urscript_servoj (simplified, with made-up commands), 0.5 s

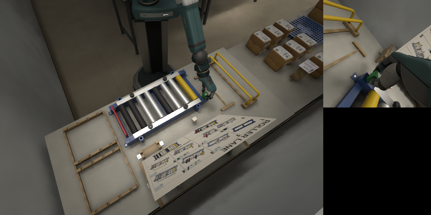R joints -27 58 83 1 -9, 653 315 96, 6 -8 -99, 82 57 1, 15, tips 14 31 124, 19 61 125, 5 61 126. Torso joints 742. Base. Camera 1121 65 902, -44 -1 -90, 3 100 -3
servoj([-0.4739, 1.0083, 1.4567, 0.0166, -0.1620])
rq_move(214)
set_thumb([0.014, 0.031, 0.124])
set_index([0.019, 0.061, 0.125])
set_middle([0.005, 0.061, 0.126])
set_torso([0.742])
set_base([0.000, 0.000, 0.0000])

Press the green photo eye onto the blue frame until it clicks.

servoj([-0.4708, 1.0512, 1.4272, 0.0124, -0.1654])
rq_move(254)
set_thumb([0.016, 0.063, 0.110])
set_index([0.020, 0.043, 0.118])
set_middle([0.004, 0.049, 0.120])
set_torso([0.741])
